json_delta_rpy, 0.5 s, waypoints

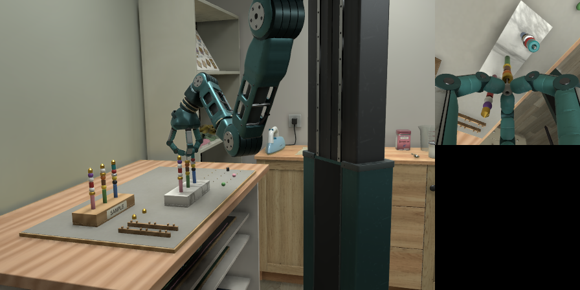R 182 -418 152, 0 0 -100, -81 59 0, 9, tips 0 -13 135, 11 7 135, -11 6 135. Base. Camera 576 883 405, -36 -92 -16, -93 36 -3

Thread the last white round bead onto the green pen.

{"arm": {"position": {"x": 0.0, "y": -0.4, "z": -14.9}, "grip": 0.00, "thumb": {"thumb_x": 0.0, "thumb_y": 2.0, "thumb_z": -1.5}, "index": {"index_x": -1.9, "index_y": -2.4, "index_z": -1.8}, "middle": {"middle_x": 1.9, "middle_y": -2.5, "middle_z": -1.8}}}
